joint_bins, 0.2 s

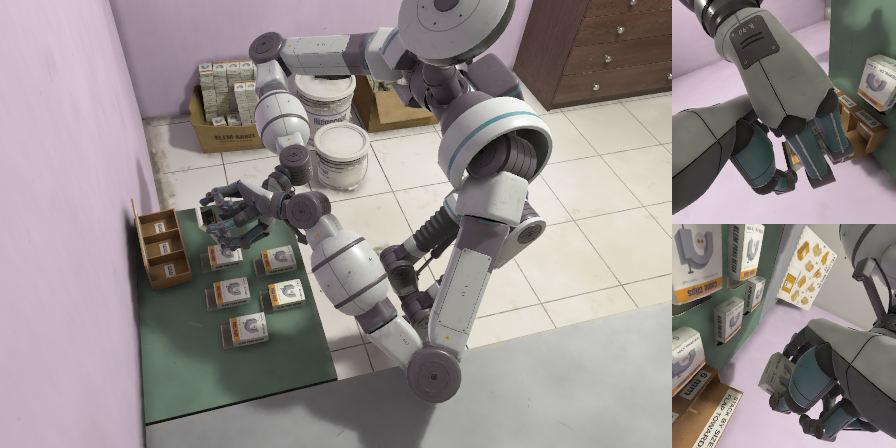R joints 96 46 -94 133 -18 -51 5, 669 21 971, 98 -1 -18, 1 100 0, 62, tips 21 15 153, 30 98 155, 6 98 154. L joints 63 39 -43 133 18 -49 -42, 696 19 1034, 97 0 -25, -1 100 -3, 43, tips 20 -15 150, 21 -102 151, 9 -54 93. Torso joints 418. Base. Camera 727 979 2036, -23 -63 -74, -95 31 3

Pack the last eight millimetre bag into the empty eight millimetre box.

128 128 128 128 128 128 128 101 128 128 128 128 128 128 128 128 128 129 130 130 135 130 122 130 94 128 129 128 128 128 128 128 128 128 128 128 128 128
